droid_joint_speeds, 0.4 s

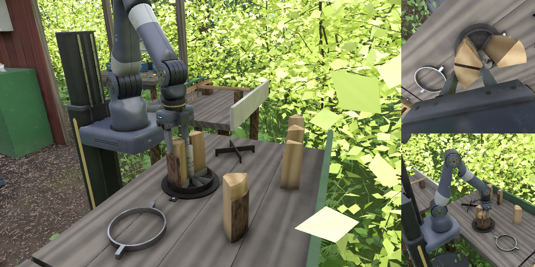R joints 23 27 111 -1 42 -5, 375 -138 155, 0 -1 -100, 30 95 -1, 51. Torso joints 512. Base. Camera 808 -784 497, -44 82 -37, 89 46 -4

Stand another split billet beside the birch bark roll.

[0.00, 0.01, 0.00, 0.00, 0.00, 0.00, 0.40, 0.000, 0.000, 0.000, 0.000]
